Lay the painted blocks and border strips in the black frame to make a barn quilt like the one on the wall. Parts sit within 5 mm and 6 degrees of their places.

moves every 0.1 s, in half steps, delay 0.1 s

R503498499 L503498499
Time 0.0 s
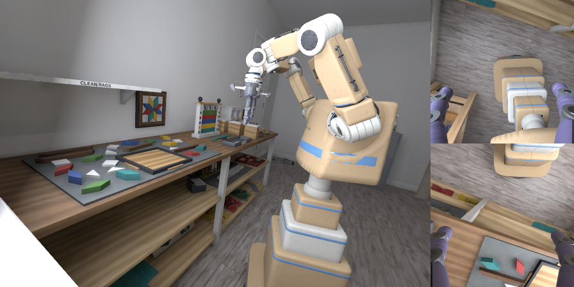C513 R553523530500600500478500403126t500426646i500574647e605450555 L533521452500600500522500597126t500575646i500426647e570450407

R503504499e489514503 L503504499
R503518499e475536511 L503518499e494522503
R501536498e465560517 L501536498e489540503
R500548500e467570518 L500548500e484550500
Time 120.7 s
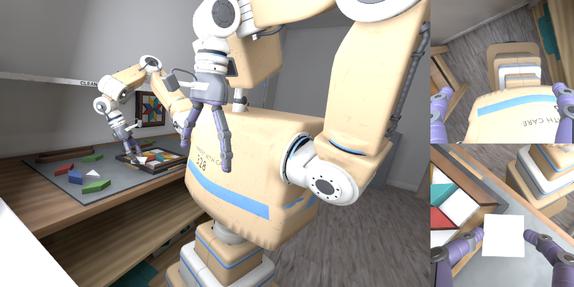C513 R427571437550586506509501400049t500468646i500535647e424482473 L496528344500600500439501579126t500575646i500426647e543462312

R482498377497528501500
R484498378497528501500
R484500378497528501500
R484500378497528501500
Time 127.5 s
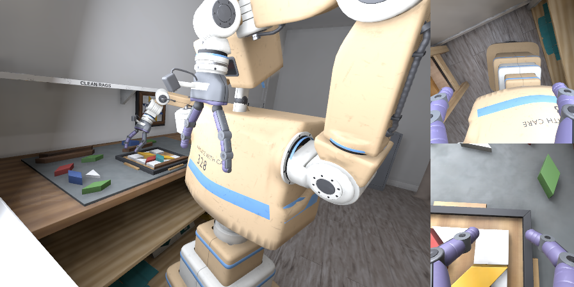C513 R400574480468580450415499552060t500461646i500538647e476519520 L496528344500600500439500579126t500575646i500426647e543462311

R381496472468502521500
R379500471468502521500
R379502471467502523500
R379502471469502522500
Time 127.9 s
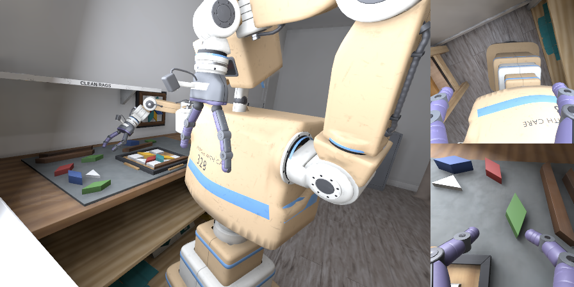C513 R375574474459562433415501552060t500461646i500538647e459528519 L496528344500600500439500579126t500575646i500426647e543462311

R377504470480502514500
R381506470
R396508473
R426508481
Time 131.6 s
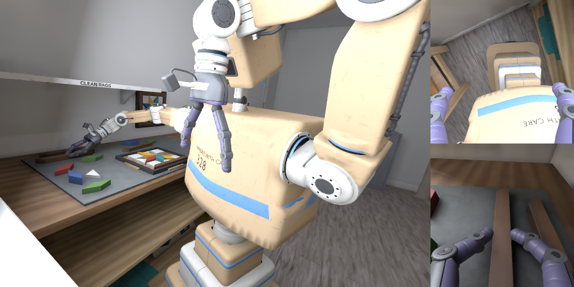C513 R341584466454550426415500553019t500481646i500517646e431531506 L496528344500600500439500579126t500575646i500426647e543462311

R503482499
R504466500i500492498
R508444502
R515432506
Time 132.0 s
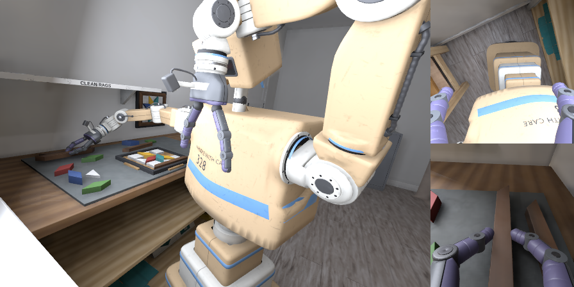C513 R342578466454550427415500553019t500482646i500518647e432530507 L496528344500600500439501579126t500575646i500426647e543462311

R537448516
R559474529
R583490544
R600492552
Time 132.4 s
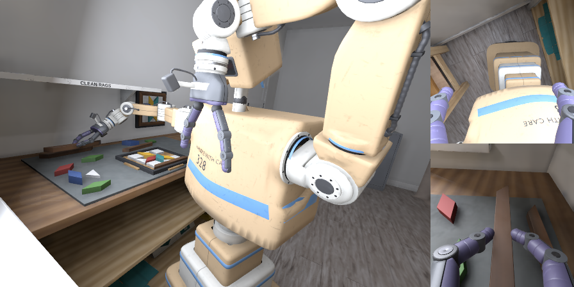C513 R355572474454550427415500553019t500482646i500518647e443529513 L496528344500600500439501579126t500575646i500426647e543462311

R609492555e593510534
R609494555e591504526
R609496555500498500500
R606496555
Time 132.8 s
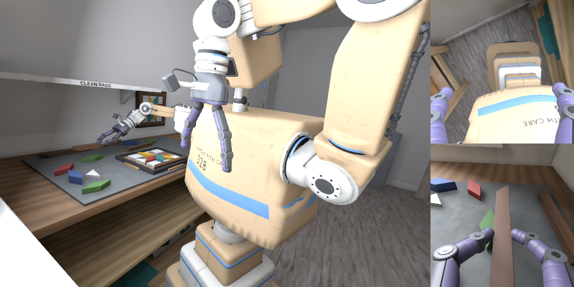C513 R374571484453550427416499553019t500482646i500518647e463530520 L496528344500600500439501579126t500575646i500426647e543462311

R610498557
R608500556
R608500556
R606500555
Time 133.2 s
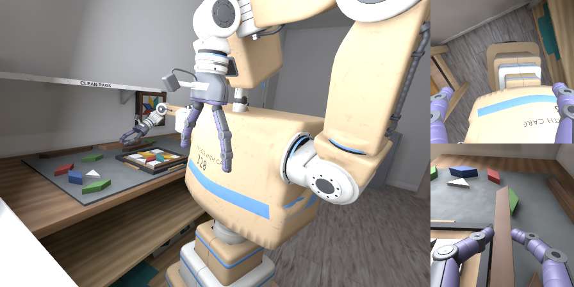C513 R396571495453550427415499553019t500482646i500518647e481526520 L496528344500600500439501579126t500575646i500426647e543462311

R591500547
R570500535
R539500520
hold
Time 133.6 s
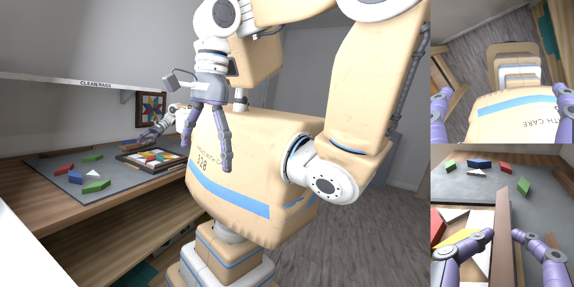C513 R410572503454550427415499553019t500482646i500518647e489521519 L496528344500600500439500579126t500575646i500426647e543462311

hold
hold
hold
hold
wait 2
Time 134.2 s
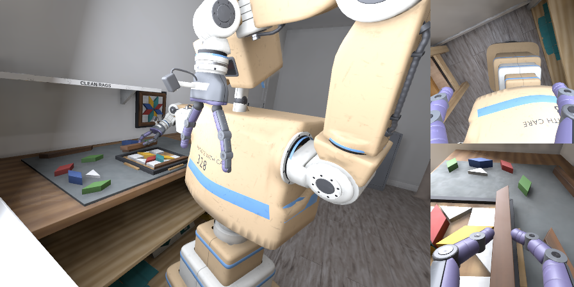C513 R410572503454550427415500553019t500482646i500518647e489521519 L496528344500600500439500579126t500575646i500426647e543462311

R503498499
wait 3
R501512498500502500500
R502528501
R502534501500502500500
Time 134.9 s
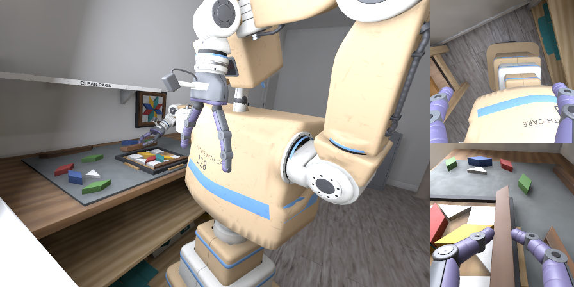C513 R410575503454550427416500554019t500482646i500518647e489523519 L496528344500600500439500579126t500575646i500426647e543462311

R503532499
R503522499
R503510499
R503502499
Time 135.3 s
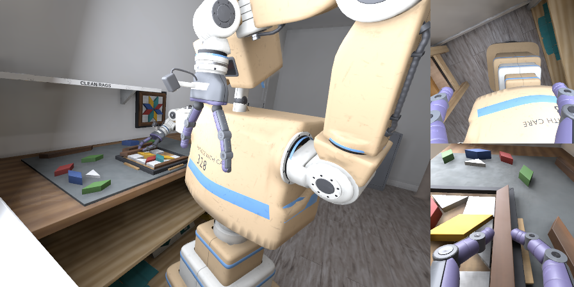C513 R410581503453550427416500554019t500482646i500518647e488526519 L496528344500600500439500579126t500575646i500426647e543462311

hold
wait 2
Rt500503499i500495498
R503494499t500501500i500499500
Rt500498500i500502500
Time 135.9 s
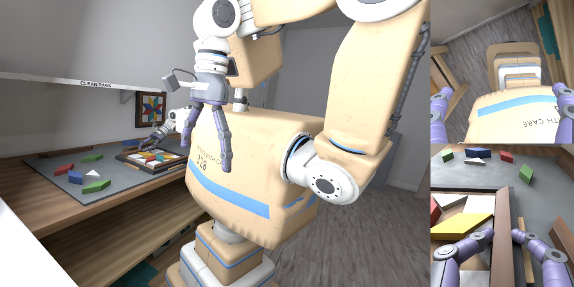C513 R410581503453550427416500554020t500482646i500519647e488526519 L496528344500600500439500579126t500575646i500426647e543462311

R501492498t500496500i500504500
R501486498t500496500i500504500
R502478501
R503468499t500498500
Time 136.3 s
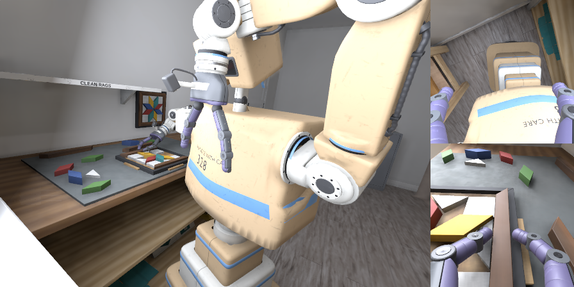C513 R410579503453550427416500554027t500478646i500522647e489525519 L496528344500600500439500579126t500575646i500426647e543462311

R503462499
R503472499
hold
hold
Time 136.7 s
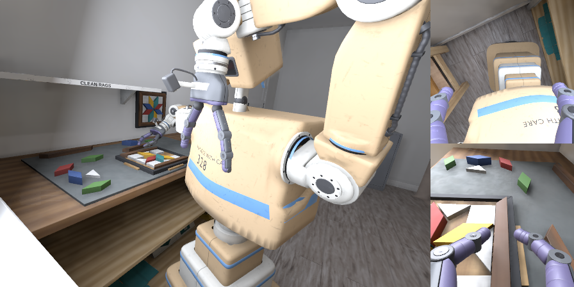C513 R410574503453550427416500554030t500476646i500523647e489522519 L496528344500600500439500579126t500575646i500426647e543462311

hold
R502494471513498493500t500502500i500497499
R506490441528494483500t500505499i500491498e508514498
R510486414543492473500t500501500i500497499e500510500
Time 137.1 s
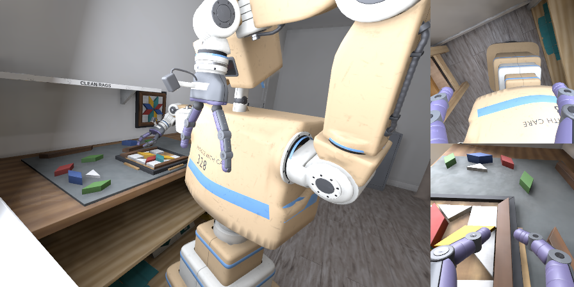C513 R411573497458559431415500552025t500478646i500521646e491523518 L496528344500600500439501579126t500575646i500426647e543462311

R512490401551492471500t500504499i500494498e478486502
R513500392548492472500t500502501i500500501e460472505
R512508394537492479500t500503499i500497499
R512516410520496488500t500504499i500494499
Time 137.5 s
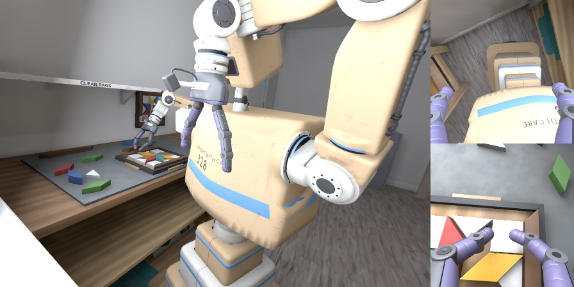C513 R413574477474585454412499548019t500482646i500517646e484520519 L496528344500600500439501579126t500575646i500426647e543462312

R511514435506498497500t500501500i500501501
R507508463t500499501i500502501
hold
hold
